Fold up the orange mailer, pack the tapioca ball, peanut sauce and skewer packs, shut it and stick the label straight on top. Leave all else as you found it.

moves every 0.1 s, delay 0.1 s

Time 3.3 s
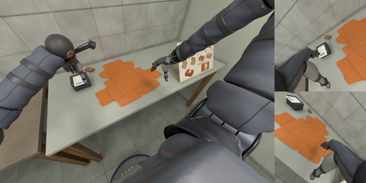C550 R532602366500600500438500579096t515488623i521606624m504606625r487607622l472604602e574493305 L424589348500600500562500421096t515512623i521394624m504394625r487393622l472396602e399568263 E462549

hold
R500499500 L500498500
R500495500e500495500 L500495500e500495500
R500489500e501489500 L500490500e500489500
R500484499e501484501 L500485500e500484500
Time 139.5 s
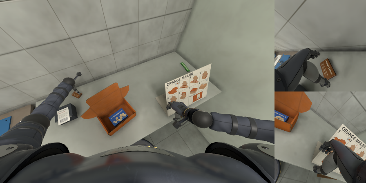C558 R553655300499600500466500594060t515510624i521585625m504584625r488585621l473583611e632577250 L361681360498600501591502460096t515510623i521396625m504396625r487395622l472397603e391609272 E500558

hold
hold
L499500501
hold
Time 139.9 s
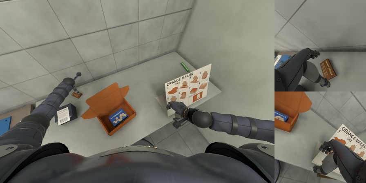C558 R553655300499600500466500594060t515510624i521585625m504584625r488585621l473583611e632577250 L361681360498600501591503460096t515510623i521396625m504396625r487395622l472397603e391609272 E500558

hold
hold
L501511500
L501522500
L501523500
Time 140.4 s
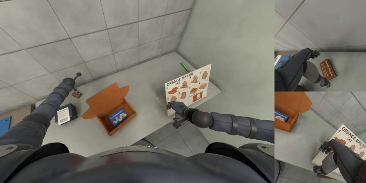C558 R553655300499600500466500594060t515510624i521585625m504584625r488585621l473583611e632577250 L361685360498600501591502459096t515510623i521396625m504396625r487395622l472397603e393610274 E500558

L500517500500501500500
L500514500
L500512499
hold
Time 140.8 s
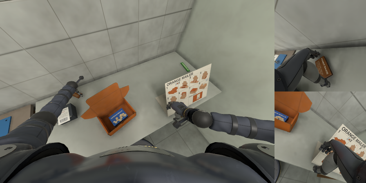C558 R553655300499600500466500594060t515510624i521585625m504584625r488585621l473583611e632577250 L361692360498600501591502459096t515510623i521396625m504396625r487395622l472397603e397611276 E500558

L500501500
hold
Lt500488501i500508501m500508500r500508500l500506503
Lt500484501i500512501m500512500r500512500l500509504
Lt500485501i500512500m500512500r500511500l500508504
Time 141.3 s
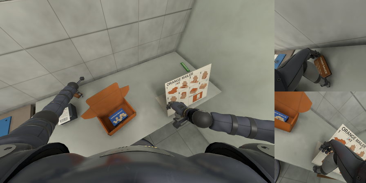C558 R553655300499600500466500594060t515510624i521585625m504584625r488585621l473583611e632577250 L361693360498600501591502459090t515506624i521401626m504400625r488400622l472400605e397611277 E500558

L500501500t500487500i500509499m500512500r500511500l500506503
Lt500499500i500498500r500512500l500511502
Lt500493501i500500501m500499500r500499500l500504501
Lt500488501i500502501m500498500r500499500
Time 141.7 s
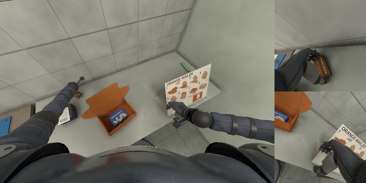C558 R553655300499600500466500594060t515510624i521585625m504584625r488585621l473583611e632577250 L361693360498600501591502459077t516501624i521407626m504410626r487411622l472412609e397611277 E500558

Lt500481501i500506501m500499500r500499500
Lt500484500m500502500r500501500
L499502500t500486500i500505500m500503500
hold
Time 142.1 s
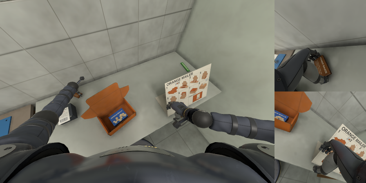C558 R553655300499600500466500594060t515510624i521585625m504584625r488585621l473583611e631577250 L361693360498600501591502459076t515498624i521407626m504407625r487407622l472410608e397611277 E500558

hold
hold
hold
L499495500
L499488500
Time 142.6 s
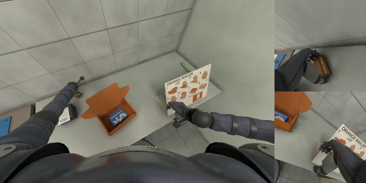C558 R553655300499600500466500594060t515510624i521585625m504584625r488585621l473583611e632577250 L361693360498600501591502459075t515497624i521407626m504407625r487407622l472410608e396611276 E500558

L500479499
L501472495
L506467485500502500500
L510465473500505500500e467490461
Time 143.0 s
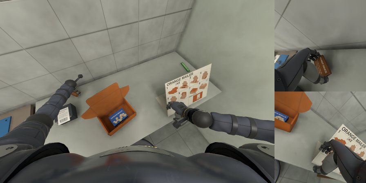C558 R553655300499600500466500594060t515510624i521585625m504584625r488585621l473583611e632577250 L362683358498600501591503458075t515497624i521407626m504407625r487407622l472410608e389610268 E500558

L513467464500506499500e464484457
L514470459499506499500
L513473457499507499500
L512475455500507499500
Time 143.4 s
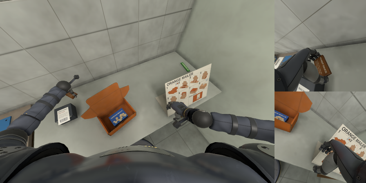C558 R553655300499600500466500594060t515510624i521585625m504584625r488585621l473583611e632577250 L367668342498600501587503450075t515497624i521407626m504407625r487407622l472410608e374601249 E500558

L511479452499507498500
L510482451499507498500e472447468
L509485453499507499500e475438479
L508487455499507499500e479426494
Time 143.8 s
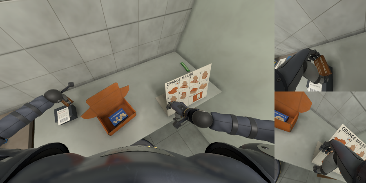C558 R553655300499600500466500594060t515510624i521585625m504584625r488585621l473583611e632577250 L372659322499600501581501441075t515497624i521407626m504407625r487407622l472410608e362579235 E500558

L507489460500506499500e485415517
L508491467500505499500e495418536
L504494479499503499500e502447529
Lt499488501i499506501m501504500r501502500e502481512
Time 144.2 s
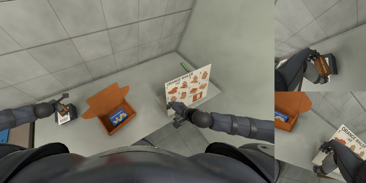C558 R553655300499600500466500594060t515510624i521585625m504584625r488585621l473583611e632577250 L375655305500600501575501434075t515497624i521407626m504407625r487407622l472410608e359548245 E500558

hold
hold
hold
hold
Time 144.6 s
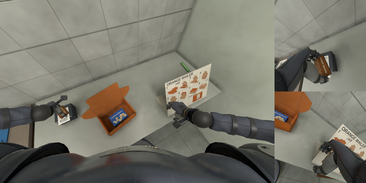C558 R553655300499600500466500594060t515510624i521585625m504584625r488585621l473583611e632577250 L375655304500600501575500434075t515497625i521407626m504407625r488407622l472410608e359548245 E500558

B497500500
B487500500
B472500500
B458500499
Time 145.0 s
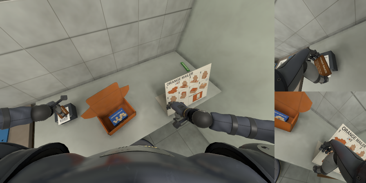C559 R553656299499600499466501594060t515510624i521585625m504584625r488585621l473583611e632577245 L375655303500600500575500434075t515497625i521407626m504407625r488407622l472410608e359548241 E500558

B451500499
B452500499
B460500499
B473500499
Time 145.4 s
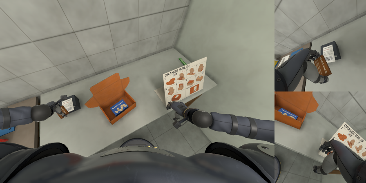C558 R553655301499600500466499594060t515510624i521585625m504584625r488585621l473583611e632577250 L375655305500600501575500434075t515497625i521407626m504407625r488407622l472410608e359548246 E500558

hold
hold
hold
hold
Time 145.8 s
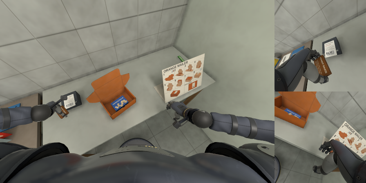C559 R553655300499600500466500594060t515510624i521585625m504584625r488585621l473583611e632577249 L375655304500600501575500434075t515497625i521407626m504407625r488407622l472410608e359548245 E500558

hold
L502499497
L515501497
L530503496500501500500
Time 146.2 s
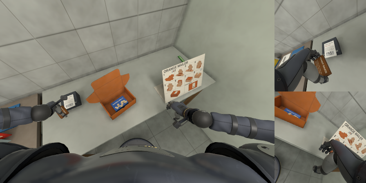C558 R553655301499600500466500594060t515510624i521585625m504584625r488585621l473583611e632577250 L376655305500600501575500434075t515497625i521407626m504407625r488407622l472410608e359551244 E500558

L542503493
L549503490500502501500t501488500m500504500r500502500
L553503491
L555504494501502500500
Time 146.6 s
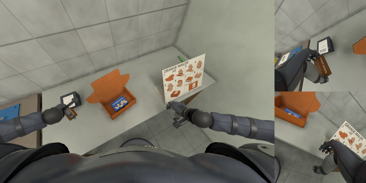C558 R553655300499600500466500594060t515510624i521585625m504584625r488585621l473583611e632577250 L395656301499600500574501433075t515497625i521407626m504407625r488407622l472410608e363581229 E500558

L556505499e530564498
L555505504500502500500
L554505510500503500500
L552506515500503500500
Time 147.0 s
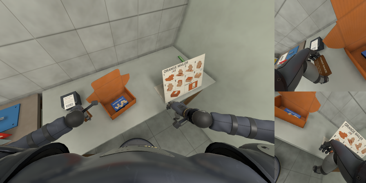C558 R553655300499600500466500594060t515510624i521585625m504584625r488585621l473583611e632577250 L419658301499600501572502431075t516497625i521407626m504407625r488407622l472410608e378608231 E500558

L549506521500503500500
L547506527500503500500t499489500i501506501e542534533
L544507533501503500500e540526536
L540509537501503500500e539520535
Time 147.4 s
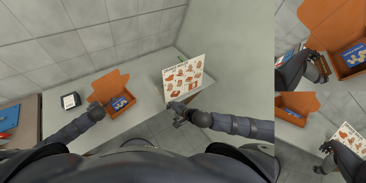C558 R553655300499600500466500594060t515510624i521585625m504584625r488585621l473583611e632577250 L441661311498600502569502427075t516497625i521407626m504407625r488407622l472410608e397624245 E500558

L536510538500503499500e537514533
L533509538500503499500e534508532
L528508535501503500500e529504528
L521507529501502500500e522502522
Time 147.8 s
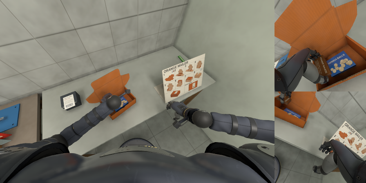C558 R553655300499600500466500594060t515510624i521585625m504584625r488585621l473583611e632577250 L457665328499600502565502424075t515497625i522407626m504407626r488407622l472410608e413628259 E500558

L511504516
hold
hold
hold
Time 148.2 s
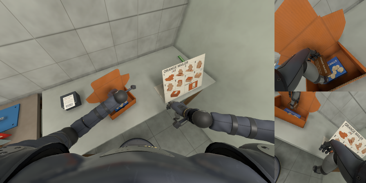C558 R553655300499600500466500594060t515510624i521585625m504584625r488585621l473583611e632577250 L461666334498600502564503424075t515497625i522407626m504407626r488407622l472410608e416628262 E500558

hold
hold
L500514500
L500528500
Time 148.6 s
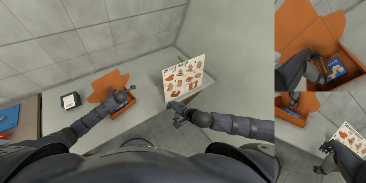C558 R553655300499600500466500594060t515510624i521585625m504584625r488585621l473583611e632577250 L461667334499600502565503424075t515497625i522407626m504407626r488407622l472410608e416629261 E500558

L500533499
L500531499
L500524500
L500517500
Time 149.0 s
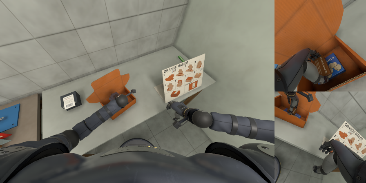C558 R553655300499600500466500594060t515510624i521585625m504584625r488585621l473583611e632577250 L461681334499600502565502424075t515497625i522407626m504407626r488407622l472410608e418630259 E500558

L500512500
L500510499t500491500i499504500m500503500l500501501e500499501
L500505500t500497500i500501500m500501500r500501500l500500501
Lt500501500i500499500m500499500r500499500l500499500
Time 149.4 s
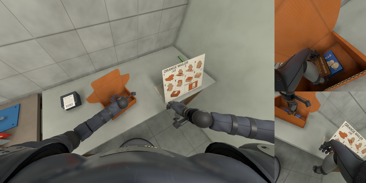C558 R553655300499600500466500594060t515510624i521585625m504584625r488585621l473583611e632577250 L461686334499600503565503424075t515497624i521407626m504407625r488407622l472410609e418630259 E500558

Lt500502500i500498500m500498500r500498500l500498499
Lt500503500i500497500m500496500r500496500l500496498
Lt500503500i500497500r500496500l500496498
L500501499m500497500
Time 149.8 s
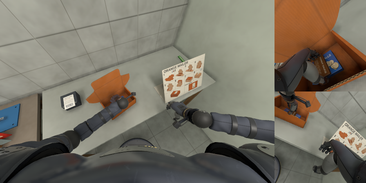C558 R553655300499600500466500594060t515510624i521585625m504584625r488585621l473583611e632577250 L461686334499600503564503424082t515501624i521404626m504404625r488404622l473410609e418630259 E500558

hold
hold
Li500500501
hold
hold
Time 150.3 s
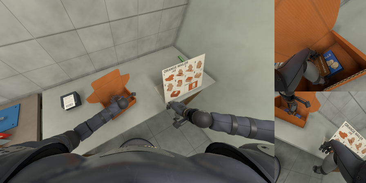C558 R553655300499600500466500594060t515510624i521585625m504584625r488585621l473583611e632577250 L461686334499600502565503424086t515502624i522401626m504402625r488402622l473409609e418630259 E500558

L500498500
L500485500
L500470500
L500458500500501500500t500502500i500500499r500499500l499491496
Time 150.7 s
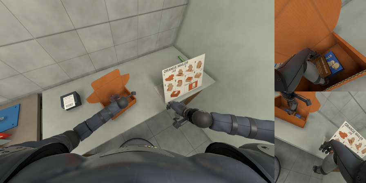C558 R553655300499600500466500594060t515510624i521585625m504584625r488585621l473583611e632577250 L461680334499600502565503424085t515502624i521402627m504402625r488402622l473409609e417630259 E500558

L500455500i500500499e492494511
L500471500i500499499l499494497e486489520
L500490501i500497498l499496498e482484525
Li500496498e482480526
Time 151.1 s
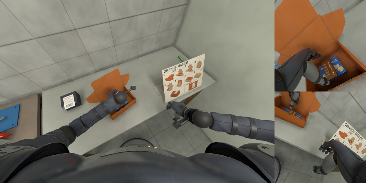C558 R553655300499600500466500594060t515510624i521585625m504584625r488585621l473583611e632577250 L461667334499600503564503423086t515504624i521406627m504402625r488401622l473405607e411625266 E500558

Li500496498e483478527
Li500495498e485478526
Li500495498e487477526
Li500495498e490476526
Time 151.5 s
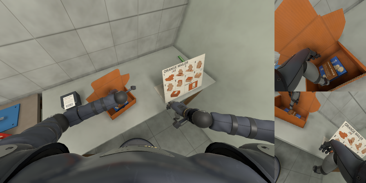C558 R553655300499600500466500594060t515510624i521585625m504584625r488585621l473583611e632577250 L461667334498600503564503423086t515504624i521406627m504402625r488401622l473404607e405615278 E500558

Li500496498e492476525
L500500500i500496498e494475524
Li500496498e497474524
L500495498500501500500t500494500i500495498m500505500r500505500l499505502e497474522
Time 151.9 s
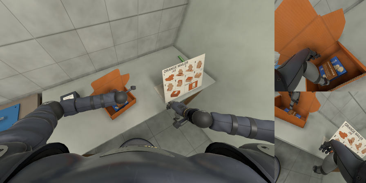C558 R553655300499600500466500594060t515510624i521585625m504584625r488585621l473583611e632577250 L461667334499600503564503423086t515504624i521406627m504402625r488401622l473404607e402605289 E500558

L502475494499504500500t500487500i500502498m500512500r500512500l499512503e493477515
L504456489499507500500t500488500m500512500r500512500l500513502e489479509
L505449485499510500500t500488500i500504498m500512500r500512500l500504500e487480506
L503448485499512500500t500496500i500507499m500505500r500505500l500502499e486479504
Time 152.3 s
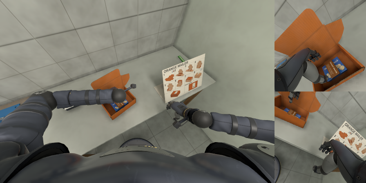C558 R553655300499600500466500594060t515510624i521585625m504584625r488585621l473583611e632577250 L462651329499600502556502417065t515491624i521409626m504415625r488414622l473417609e398595294 E500558

L500448488499513500500t500496500i500510500m500505500r500505500l500501500e484476503
L496448492499514500500t500497500i500511500m500504500r500504500e481473501
L490449497499516500500t500496500i500504500e475468496
L484452500500518500500t500501500m500501500e468465488
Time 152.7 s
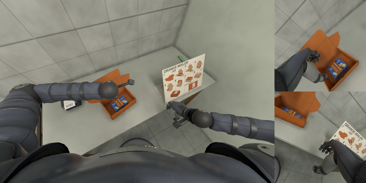C558 R553655300499600500466500594060t515510624i521585625m504584625r488585621l473583611e632577250 L460628326499600501537502407052t515487624i521419626m504420625r488420622l473418609e389583294 E500558

L479458503500518500500t500495500i500502500m500502500
L474466505499518500500t500501500i501500500m500501500
L470474506499519500500t500495500i500503500
L467481505499519500500t500501500i500501500m500499500
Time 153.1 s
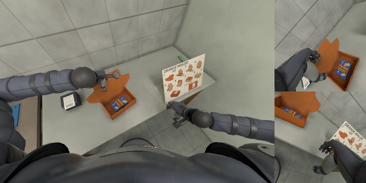C558 R553655300499600500466500594060t515510624i521585625m504584625r488585621l473583611e632577250 L450613328499600501509501400049t515485624i521420626m504422625r488421622l473418609e373569281 E500558

L466487504499518499500
L465491503500518499500
L466493502500518500500
L470495501500515500500
